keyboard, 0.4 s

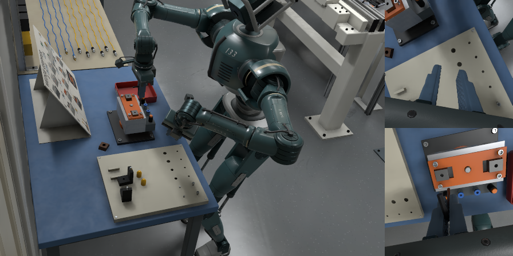R -59 978 1309, 0 100 0, -39 0 92, 5. L 70 999 1123, -17 88 45, 91 31 -26, 24. Base. Camera 1155, 9 65 76, 99 -13 0

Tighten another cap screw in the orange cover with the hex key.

R> d5 f9 s14 q36 x5
